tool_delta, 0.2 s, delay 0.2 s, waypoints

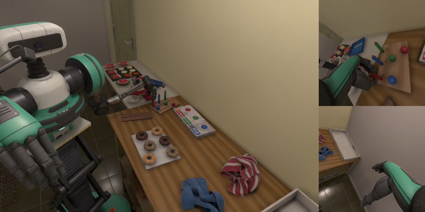R -232 304 267, 0 100 0, 85 0 -53, 96, tips 15 -12 123, 21 106 124, 4 106 125, -13 107 122, -28 104 102. L -40 764 1247, -1 100 2, -17 1 -98, 16, tips 15 -31 124, 24 -62 125, 6 -63 125, -10 -40 66, -21 -39 60. Base. Camera 841, 0 55 83, 100 0 0

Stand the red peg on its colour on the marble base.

R500500500500500500500 L500500500500501502492t500497499i500505500m500504500r500499500l500500501 B500500499
